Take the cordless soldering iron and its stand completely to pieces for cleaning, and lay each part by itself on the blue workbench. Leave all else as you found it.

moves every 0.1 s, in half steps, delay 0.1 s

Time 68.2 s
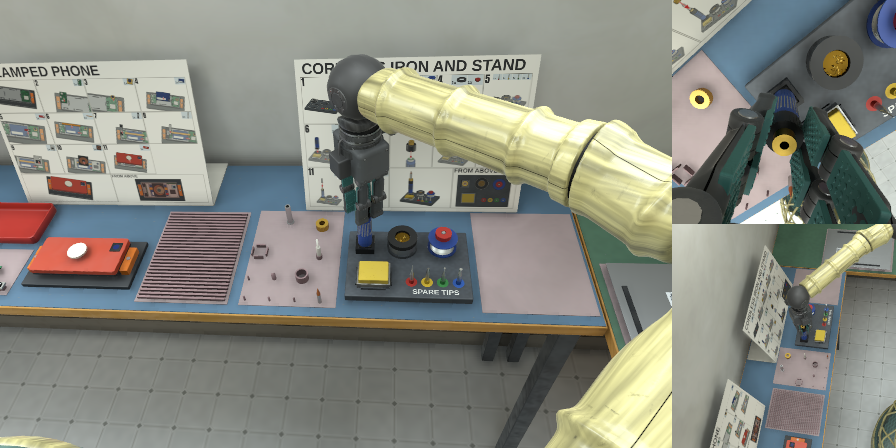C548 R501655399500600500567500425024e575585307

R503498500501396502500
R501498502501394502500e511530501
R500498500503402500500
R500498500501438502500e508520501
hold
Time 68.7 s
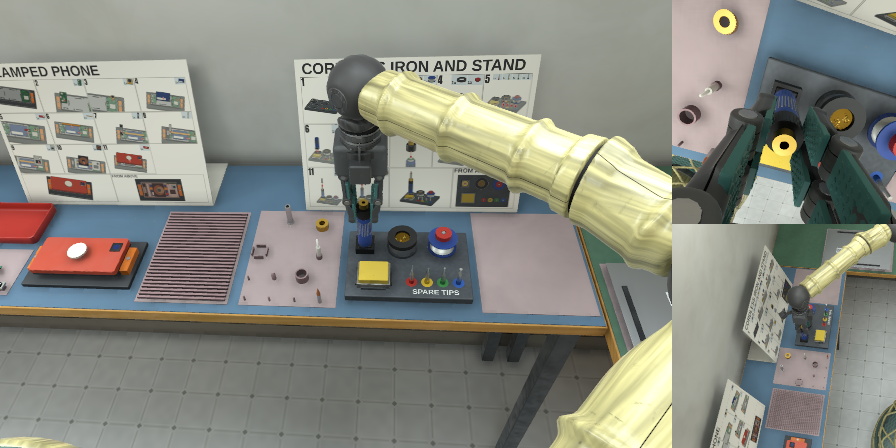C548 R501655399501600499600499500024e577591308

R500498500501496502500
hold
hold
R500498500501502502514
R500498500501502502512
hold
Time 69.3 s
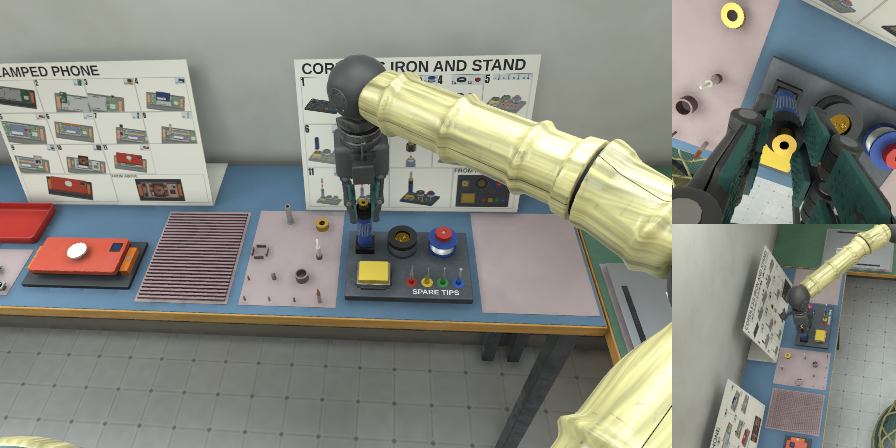C548 R501655399501600500600499502032e578591308

hold
R500500500500506500500
R500500500500544500500
R498500501500584500500e493480498
R497500500500602500500
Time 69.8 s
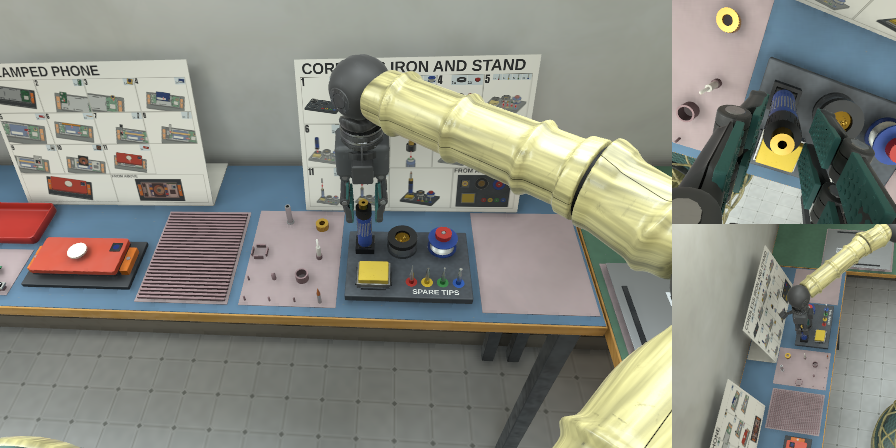C548 R501655399500600500598500480036e577589307

R500500500498606501500e491472495
R500498500498606501500e491472495
R500498500499606498500e489470496
R500500500499608498500
R497498500500608500500e485462494
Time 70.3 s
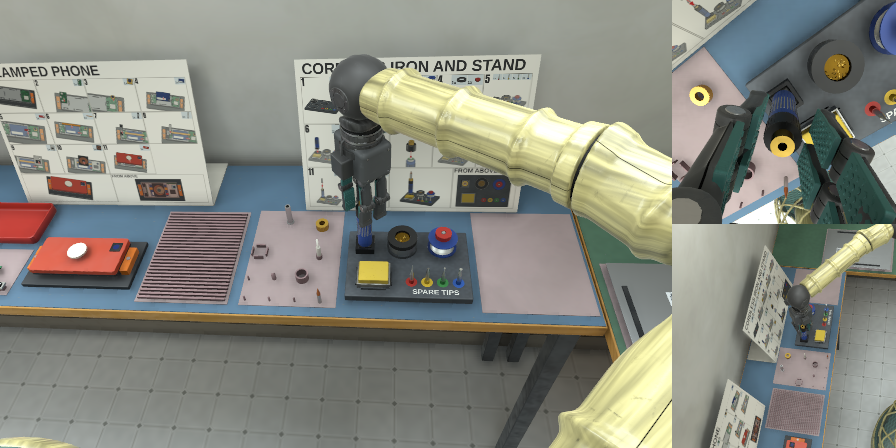C548 R501655399500600500537500407036e574580306

R499498498500606500500e486468496
R500500500500606500500
R500500500498606501500e481464495
R500498500498606501500e481464495
R500498500499608498500e478462495
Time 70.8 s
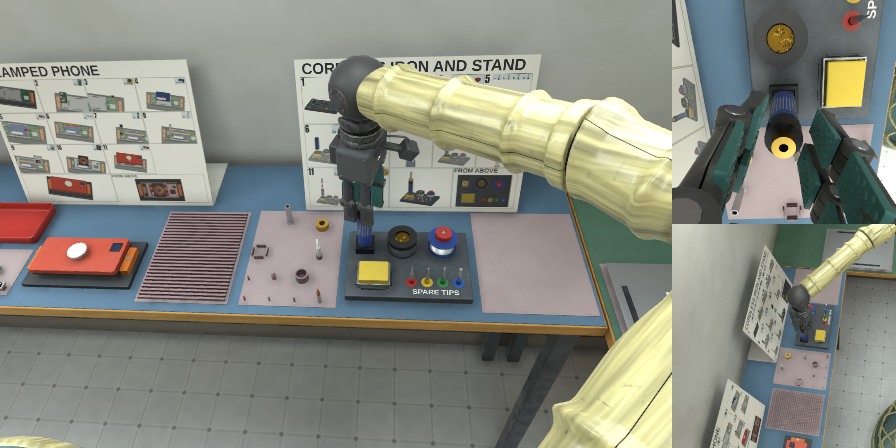C548 R501655399500600500443500418036e569571304

R500498500499610498500
R497500500500610500500e471456495
R500498500500612500500
R500500500498612501500e465454494
R498498501500612500500e463456496
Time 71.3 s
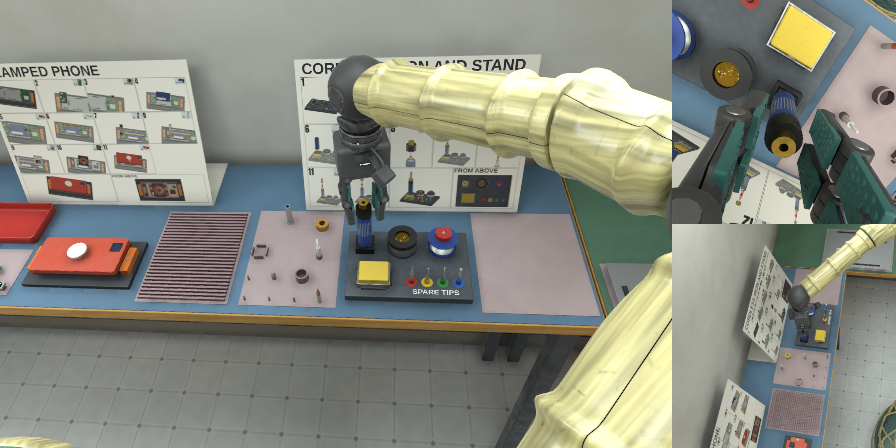C548 R501655399500600500400500507036e561558303

R500500500499612498500
R500498500500612500500e452450494
R497498500500612500500
R499500498498612501500e446452496
R500498500500612500500e442454497
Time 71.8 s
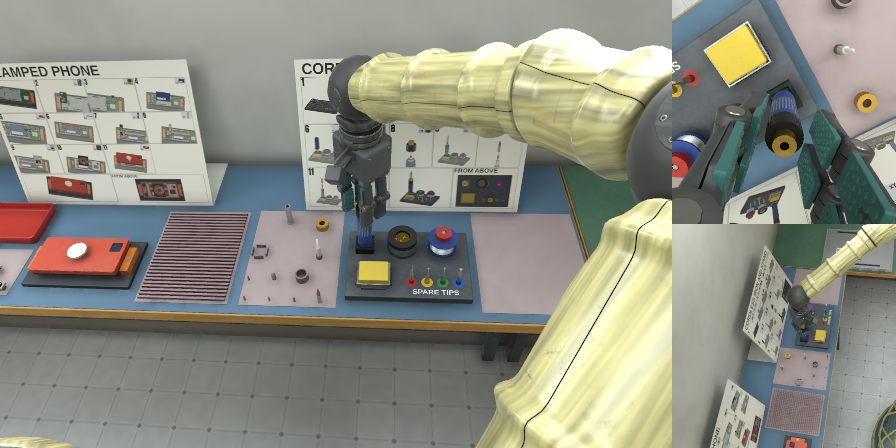C548 R501655399500600500456500590036e547545302

R501498502499612498500
R500500500500590500500e442462497
R500498500500546500500
R502500499
hold
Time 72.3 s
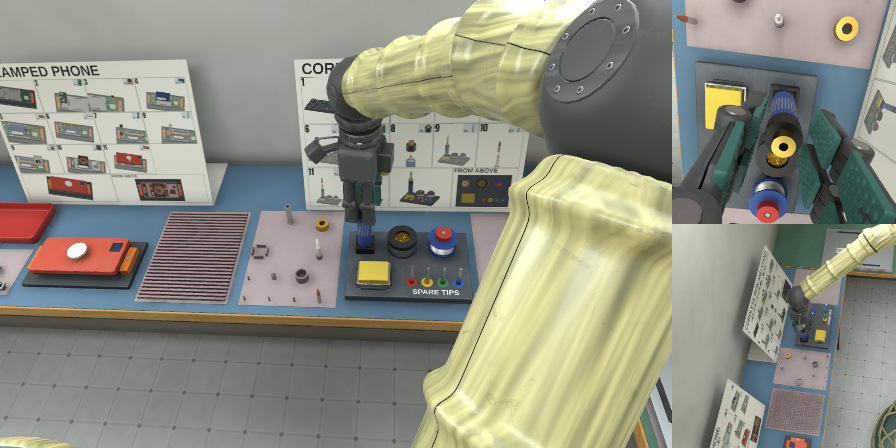C548 R501655399500600500527500596036e537538302

hold
hold
R500500500500500500464
hold
hold
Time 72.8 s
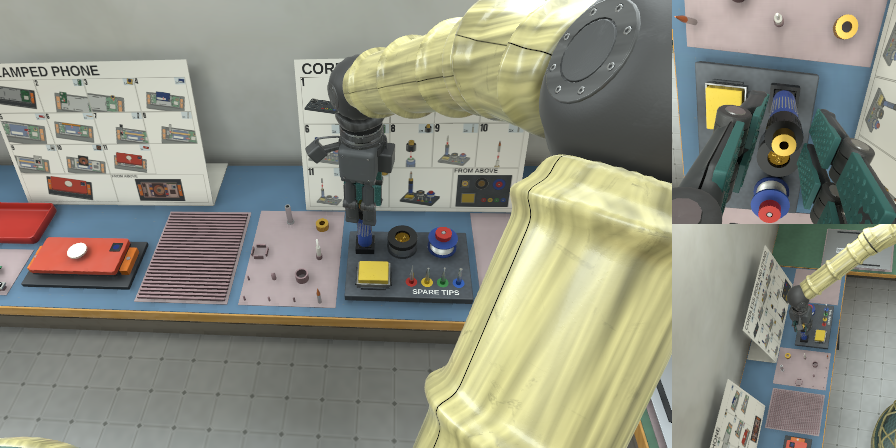C548 R501655399500600500527500596025e537538302

hold
R500500500500496500500
R500500500500458500500e528516501
R500500500502416499500e557536501
R500498500501394502500
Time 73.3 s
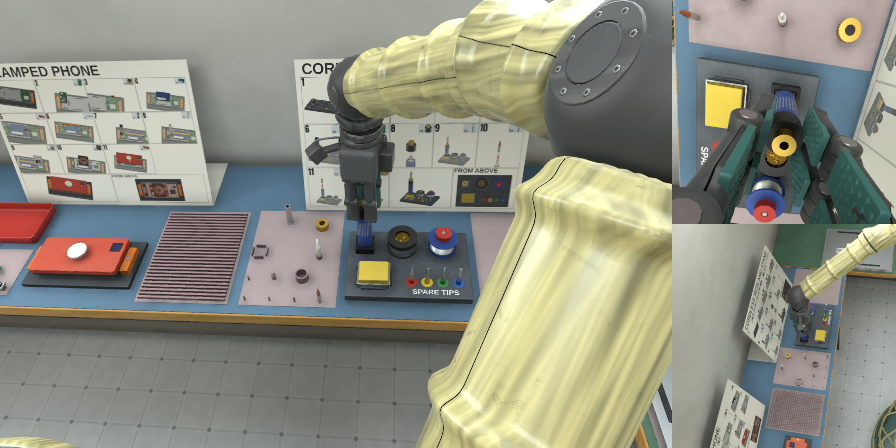C548 R501655399500600500506500600024e542541302

R499498498501388502500e565550502
R499498498500388500500e561552503
R499498498501390502500
R499498498501390502500e552552505
R499498498500388500500
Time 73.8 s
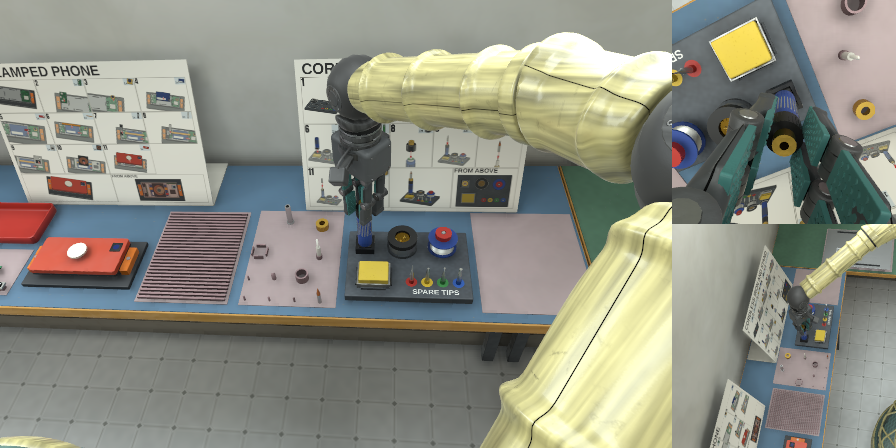C548 R501655399501600500418500557023e557554303

R499498498500388503500e545554505
R499498498501388502500e542554505
R500498497501388502500
R500498497500390500500e532548505
R500498497500392500500
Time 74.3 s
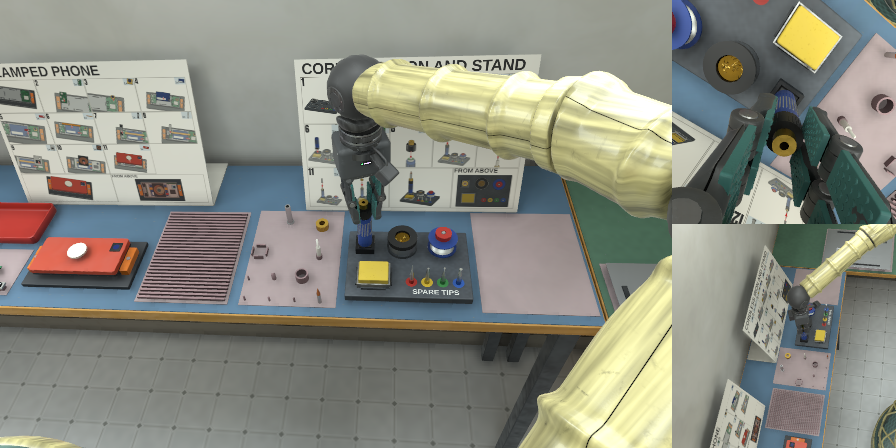C548 R501655400500600500405501467023e565565304

R500498497498392501500e527544505
R500498497500394500500
R500498497500394500500e521540504
R500498497500394500500
R500498497500392500500e518540506
